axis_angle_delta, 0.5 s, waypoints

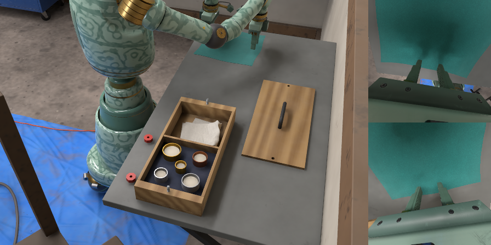R 583 -92 31, -1 0 -100, 58 82 -1, 40. L 414 30 34, -1 0 -100, -57 -82 0, 40. Base. Camera -61 -1474 952, 17 71 -68, 97 -24 -1

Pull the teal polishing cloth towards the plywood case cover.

right position: 0.0 0.0 -2.3; rotation: 0.10 -0.99 0.06 0.2
left position: 0.1 0.0 -2.3; rotation: -0.76 -0.62 0.19 0.2
base: 0.0 0.0 0.0
